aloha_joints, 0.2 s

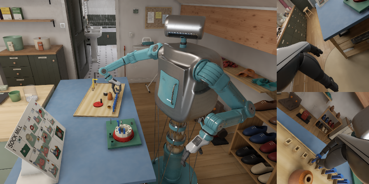R joints 37 68 -50 76 94 -103 -152, 300 -484 80, 3 4 -100, -90 44 -1, 3, tips 15 33 124, 16 60 126, 6 43 74. L joints -45 14 34 144 38 -73 -4, 192 365 90, -14 -3 -99, -99 -5 14, 96, tips 15 12 123, 21 -106 124, 4 -106 125. Torso joints 392. Base. Camera 725 846 794, -38 -81 -45, -91 42 1
[-0.788, 0.247, 0.600, 2.509, 0.670, -1.272, -0.076, 1.00, 0.015, 0.012, 0.123, 0.021, -0.106, 0.124, 0.004, -0.106, 0.125, 0.641, 1.187, -0.869, 1.332, 1.649, -1.798, -2.658, 0.03, 0.015, 0.033, 0.124, 0.016, 0.060, 0.126, 0.006, 0.043, 0.074, 0.392, 0.000, 0.000, 0.000]

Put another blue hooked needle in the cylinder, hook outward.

[-0.787, 0.247, 0.599, 2.509, 0.670, -1.272, -0.075, 1.00, 0.015, 0.012, 0.123, 0.021, -0.106, 0.124, 0.004, -0.106, 0.125, 0.640, 1.188, -0.869, 1.334, 1.647, -1.796, -2.657, 0.00, 0.015, 0.037, 0.124, 0.017, 0.055, 0.126, 0.006, 0.043, 0.073, 0.392, 0.000, 0.000, 0.000]
